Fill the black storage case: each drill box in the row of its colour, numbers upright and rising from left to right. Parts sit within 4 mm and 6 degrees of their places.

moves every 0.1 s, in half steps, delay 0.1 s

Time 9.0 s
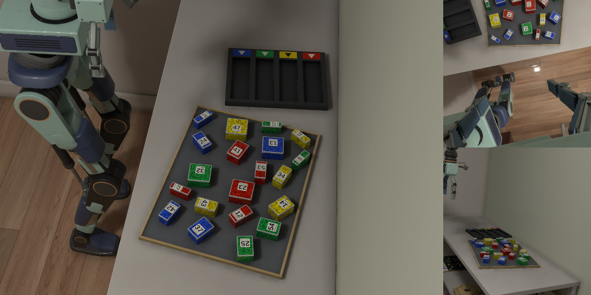C552 R442744506501600500494500400138e378650561

hold
B500498499
B501493498
B502485496
B503478494
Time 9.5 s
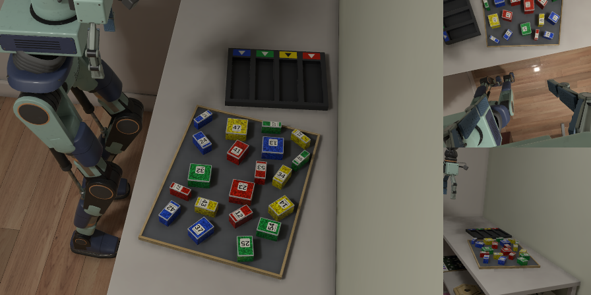C552 R442743504501600500494500400138e378650560

B504473492
B504469491
B504467490
B505467490
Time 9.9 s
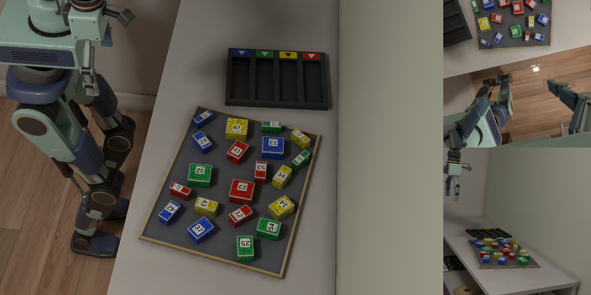C552 R441744490501600500492500400138e378650549

B505468490
B504472491
B503476493
B502482495
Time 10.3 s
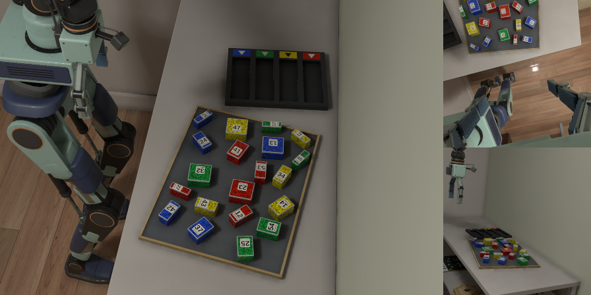C552 R439744475501600500489500401138e378650536

B501489497
hold
hold
hold
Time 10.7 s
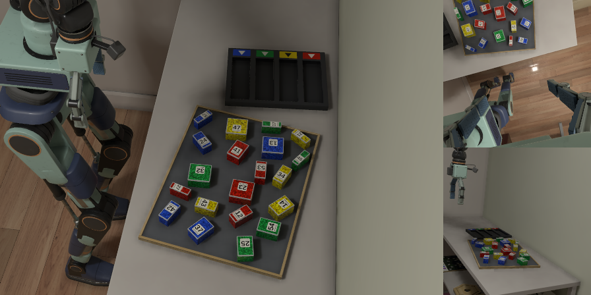C552 R439744471501600500488500401138e378650531

hold
hold
hold
R515506495500504500460
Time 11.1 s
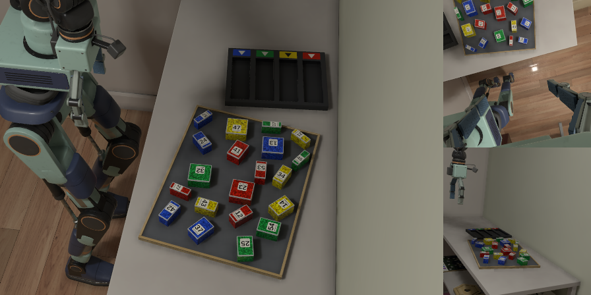C552 R439744471501600500488500401138e378650531

R532512489500510500460
R542516486500514500460
R545516484500514500460e570490499
R543514485500512500460e543498479
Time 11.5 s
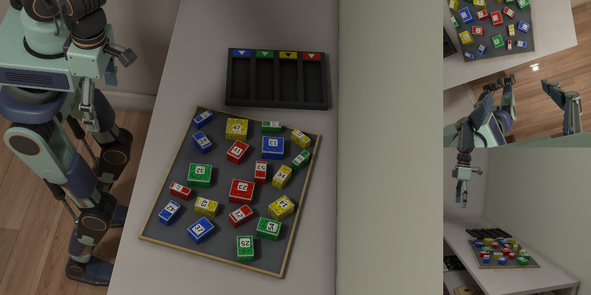C552 R445746469500600500480500402111e388648531

R547514484497514499460e508510451
R556522479497518499473e488524415
R567528475500520500500e493536394
R581536472500524500500e513542392
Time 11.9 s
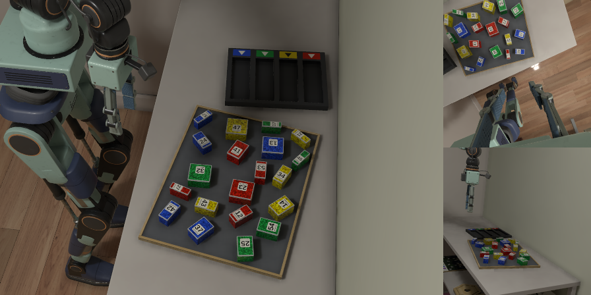C552 R456750465500600500469500405062e392650520

R591540471499526498500
R594542472497528499500
R594544472497528499500
R593546470497528499500
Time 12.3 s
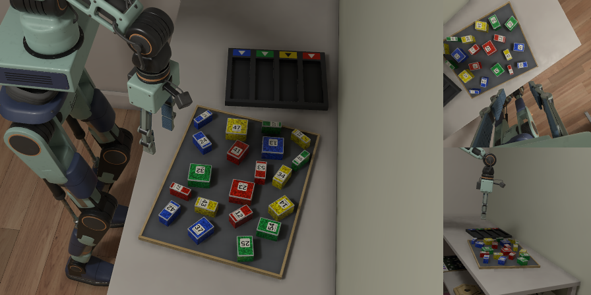C552 R476759459499600500450500413062e400660498

R593548468499528498500
R590550471499526498500
R588554472497526499500
R586560473497526497500e568566458
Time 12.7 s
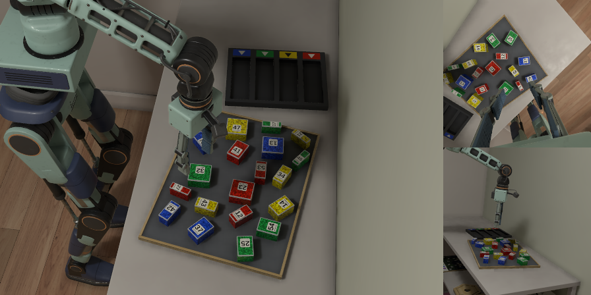C552 R495770453499600501434500425062e416671485

R583564471497524497500e561578456
R576570474499522496500e558582459
R567576479499520498500e552584467
R551576482497516499500e540576474
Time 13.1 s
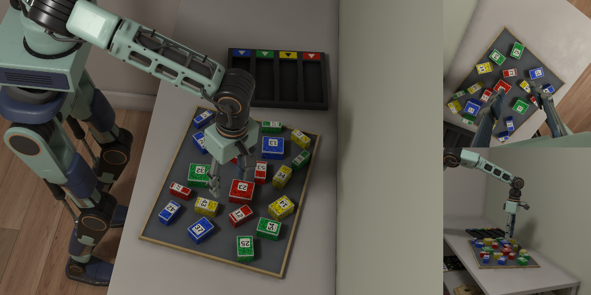C552 R512785448499600501421500438062e432688476

R534570488499510496500
R518554492499506496500
R507536495
R504520499
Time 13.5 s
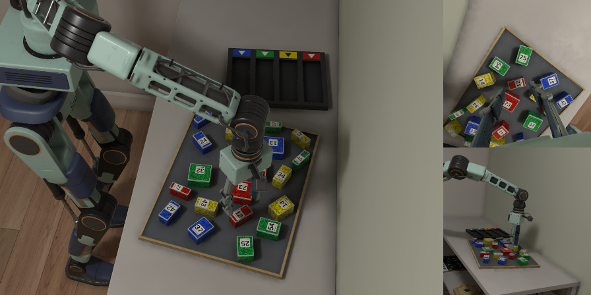C552 R518799446499600500417500444062e439702472

R501510497
R499502498
hold
R500500500
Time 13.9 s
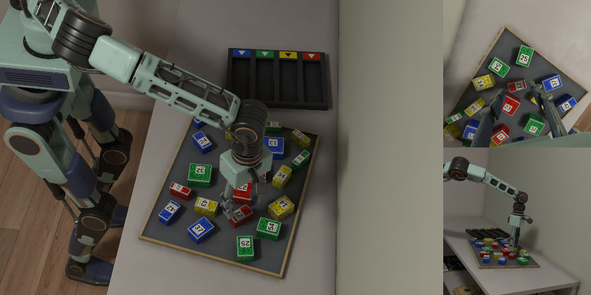C552 R519802445500600500417500444062e440703472

hold
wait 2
R498518501
R499536503501500497500
R499540503
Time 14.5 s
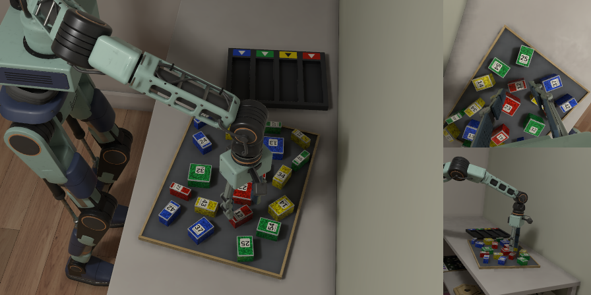C552 R518803445500600500417500444062e440704471

R498532501500500500492
R500520500
R502510499
R500504500
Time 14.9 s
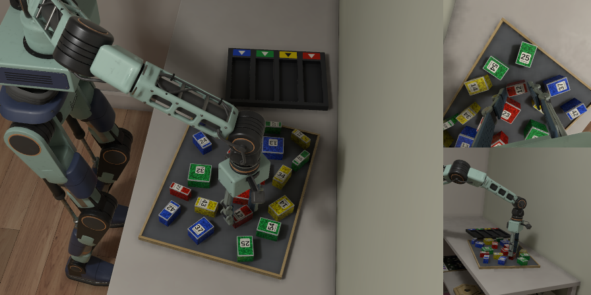C552 R518810446501600500417501444054e440707470

hold
R500500500500500500489
hold
R500500500
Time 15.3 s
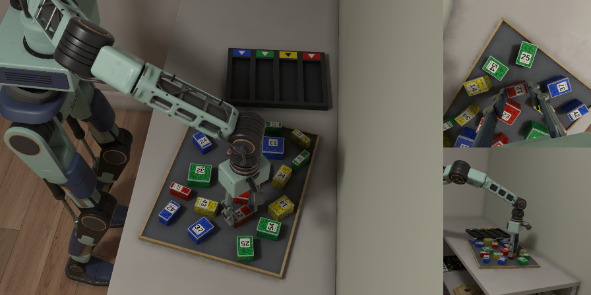C552 R518810446501600500417501444050e440708470

hold
hold
hold
R500484500
R501466502
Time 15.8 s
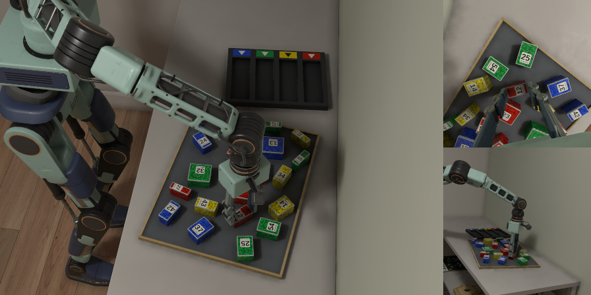C552 R518810446500600500417501444049e440708470

R506448517500502500500
R514438535500506500500
R528450562500510500500
R538468584501512502500
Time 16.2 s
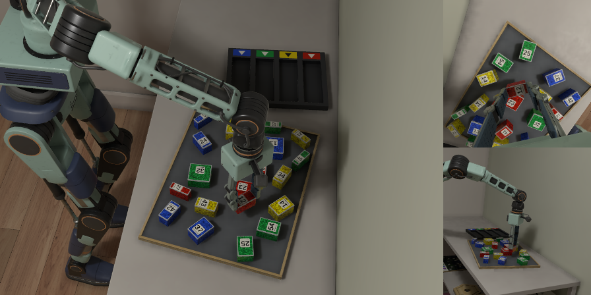C552 R520799451501600500415501447049e439701472

R541486596501514502500
R542494598500514500500
R542500598502514499500e538482536
R543500599502514499500e536494530
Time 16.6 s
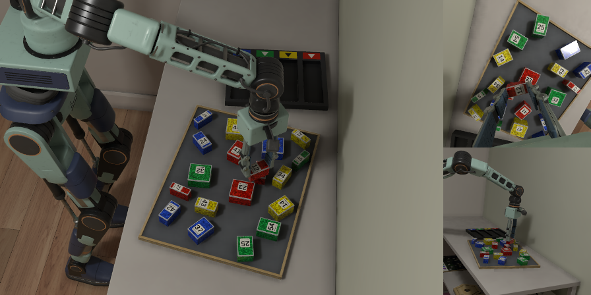C552 R529796472500600500410500456049e446696479

R542500598500514500500e533506522
R540500596500514500500
R542500598502514499500
R542500598502514499500
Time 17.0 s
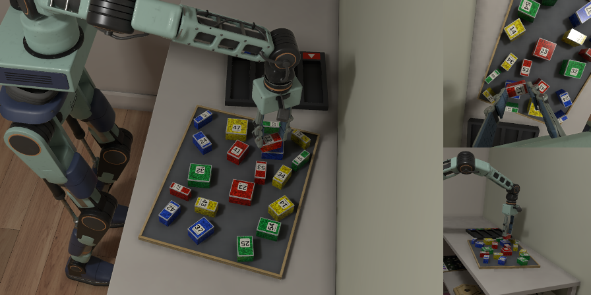C552 R538796493500600500406500466049e454696486

R542500598500514500500e543518532
R542500598499514498500
R542500598501514497500
R541498596502514499500
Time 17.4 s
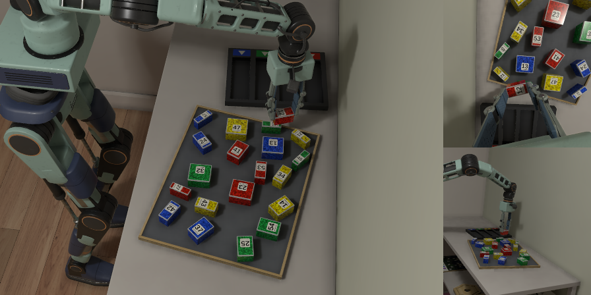C552 R547796514500600500403500476049e464698494

R542500598500514500500
R543502599500514500500
R543500599499514498500e546532554
R541498596499512498500e542536553
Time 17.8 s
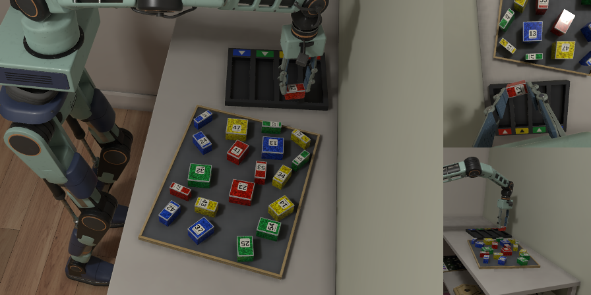C552 R555796536500600501401500486049e474701506

R536500585501512497500e539526557
R532500576502510499500e532526555
R529500571500508500500e530564532
R523502560499506498500e530600509
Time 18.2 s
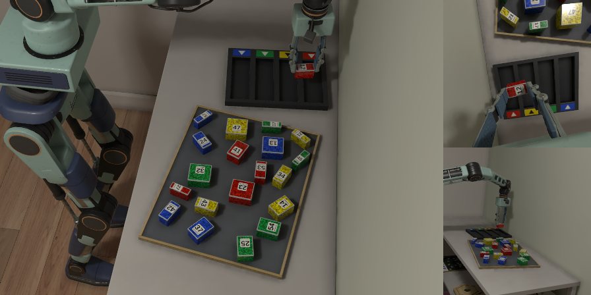C552 R563796554500600501400500495049e482708519

R516504533501506497500e520598495
Re509562495
Re502520493
R500498500499500498500
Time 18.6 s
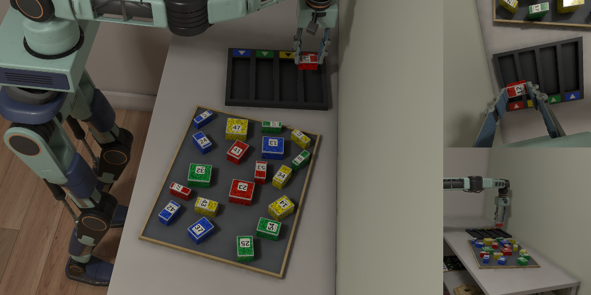C552 R565796560500600501400500498049e487725520

hold
hold
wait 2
R501500496500502500500 B500500501
R501500489 B500500504
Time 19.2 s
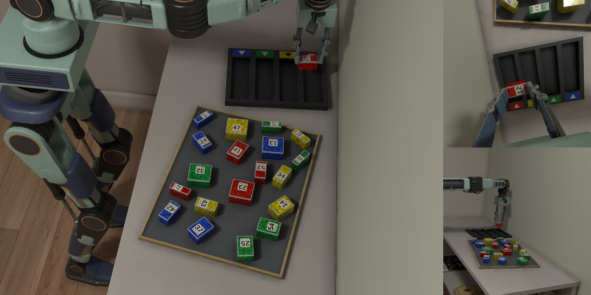C552 R565796560501600501400501498049e487726519

R501500485500502500500 B500500506
R500500481500504500500 B500500508
R500500477 B500499510
R500500470500504500500 B500499513
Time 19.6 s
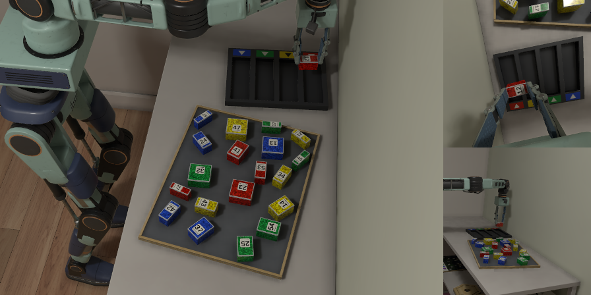C552 R565796560501600501400501499049e487726519

R501500466500506500500 B501499515
R502500463498508501500 B501499516
R503500459499508503500 B501499517
R501498455500508500500 B500499519
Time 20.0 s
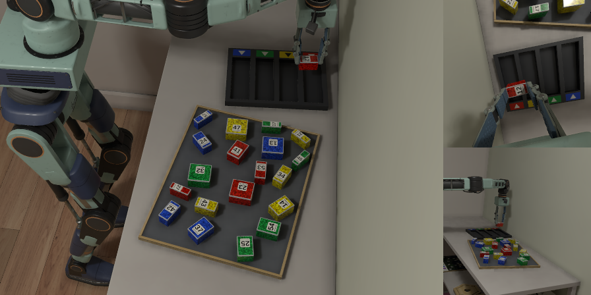C552 R566796560501600501400501499049e487726519

R500500451500508500500 B500499521
R499500449500508500500 B500499521
R501500449500510500500 B501499522
R503500446500510500500 B501498523
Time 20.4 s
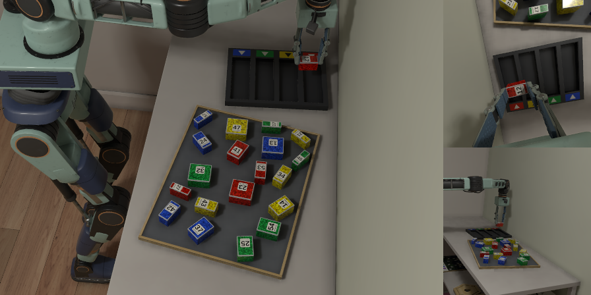C552 R565796560500600501400500499049e487726519

R501500447500510500500 B501498524
R500500445500510500500 B500499524
R501498442500510500500e490504470 B500499524
R503500446500508500500e490508472 B500499524
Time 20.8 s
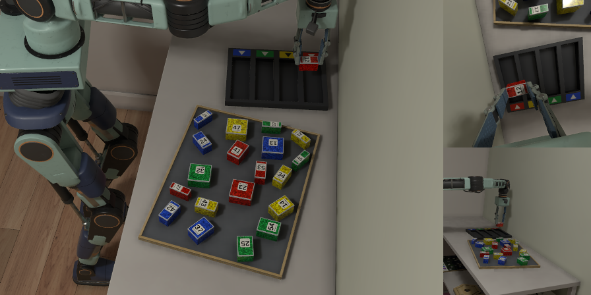C552 R565796559501600501400501499049e487725518

R501502447500508500500 B501498523
R501500447498510501500 B501498523
R501498449498510501500 B501499522
R503500453500508500500 B500499521
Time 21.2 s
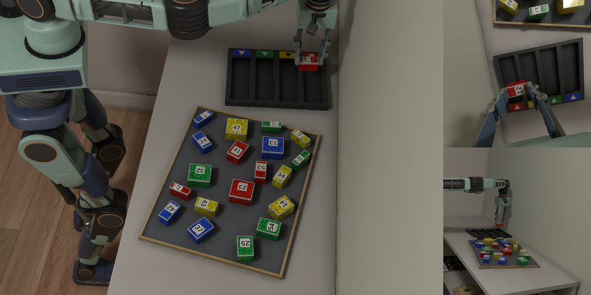C552 R566796559501600501400501499049e487726518

R501500455500508500500 B500499519
R500500456500508500500 B500499518
R500500462500506500500 B501499517
R502500468500506500500 B501499515
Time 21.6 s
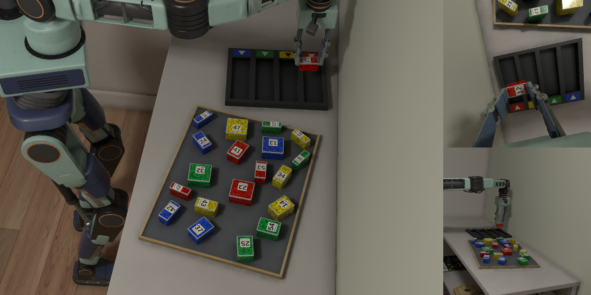C552 R565796559501600501400501500049e487726518

R503500472500506500500 B501499513
R502500474 B500499511
R499500479500502500500 B500499509
R499500485500502500500 B500500507
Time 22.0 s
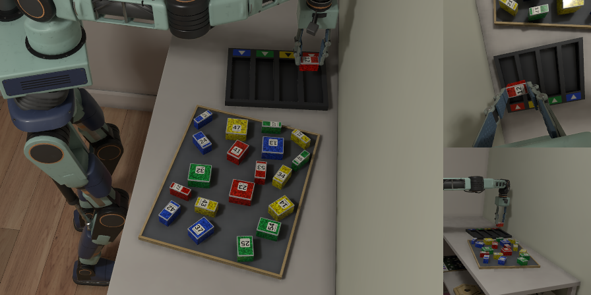C552 R566796559501600501400501499049e487725518

R501500489500502500500 B500500505
hold
hold
hold
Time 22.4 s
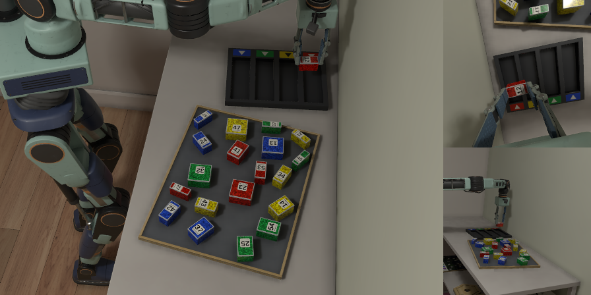C552 R566796559501600501400501499049e487725518

hold
R504502511500502500500
R508504523e509492526
R516508541500504500500e515486550
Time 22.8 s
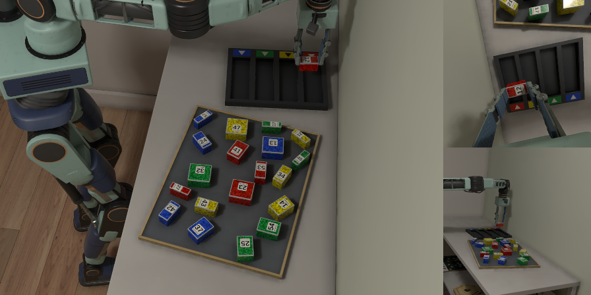C552 R566796560501600501400501500049e488725518

R523508554500506500500e517488568
R521512554500506500500e518494572
R518514547500506500500e511498562
R512512530499504498500
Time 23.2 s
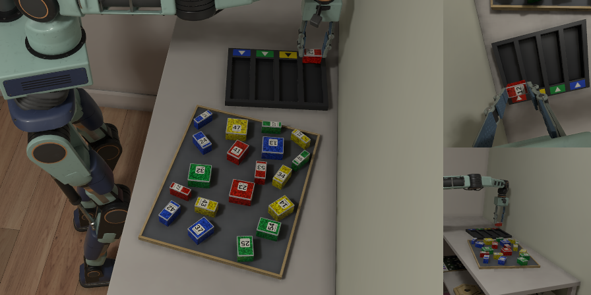C552 R570799570499600501400499503049e491723532

R507510514499502498500
R503510503
R501506502
hold
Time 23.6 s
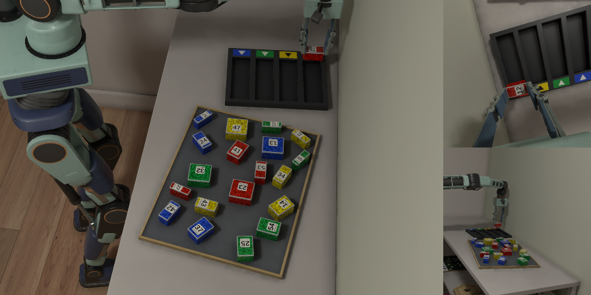C552 R571801574500600500400500505049e492724537

R500500500
hold
hold
hold
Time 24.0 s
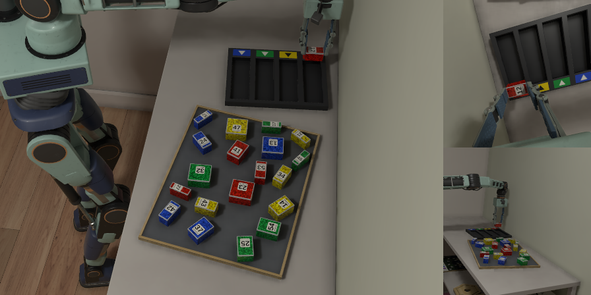C552 R571801574500600501400500505049e492725537

R498508501
R498516501
R500522500
R502526499
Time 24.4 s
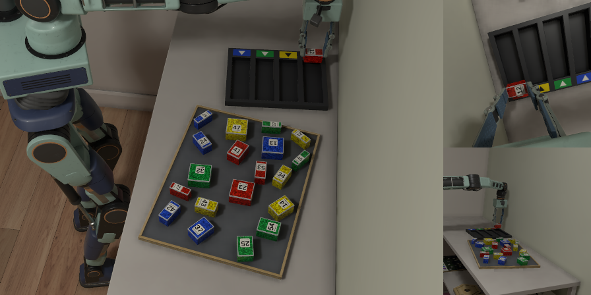C552 R571804574500600501400500505049e492725537

R500528500e502504506
R501528502e500502506
R501520502
R500516500
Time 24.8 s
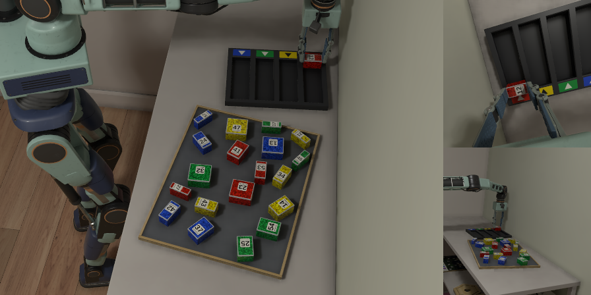C552 R571809574500600501400500505049e492727538

R499510498
hold
hold
hold
R500500500501502502510
